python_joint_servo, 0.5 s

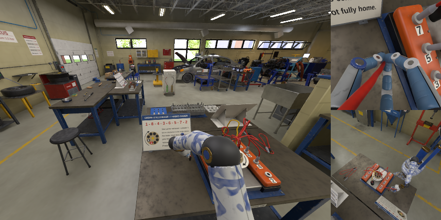R joints -18 38 15 97 110 -47 15, 628 153 118, 56 -33 -76, -45 -89 6, 0, tips 0 -8 147, 4 2 145, -5 7 147. Torso joints 558. Base. Camera 29 174 752, 86 22 -46, 25 -97 0
arm.servo_j([-0.311, 0.655, 0.265, 1.699, 1.925, -0.815, 0.265])
arm.gripper.move(0.000)
arm.move_thumb(0.000, -0.008, 0.147)
arm.move_index(0.004, 0.002, 0.145)
arm.move_middle(-0.005, 0.007, 0.147)
torso.move(0.558)
base.move(0.000, 0.000, 0.000)

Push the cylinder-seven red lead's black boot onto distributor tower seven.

arm.servo_j([-0.319, 0.662, 0.260, 1.700, 1.912, -0.815, 0.279])
arm.gripper.move(0.033)
arm.move_thumb(0.000, -0.026, 0.147)
arm.move_index(0.022, 0.013, 0.147)
arm.move_middle(-0.023, 0.014, 0.147)
